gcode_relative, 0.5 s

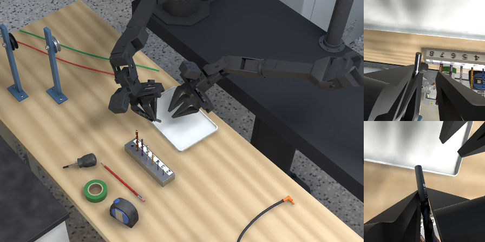R 516 -83 73, -12 48 -87, -42 77 49, 7. L 457 -60 78, 80 -21 -56, 29 96 6, 24. Camera 1212 763 1383, -44 -46 -77, -75 66 3

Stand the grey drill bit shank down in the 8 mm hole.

T1 G91 G1 X31.6 Y1.5 Z11.8 A-2.8 B-19.9 C0.0 S2.2
T2 G91 G1 X46.6 Y47.1 Z3.7 A7.7 B8.6 C-13.7 S57.8
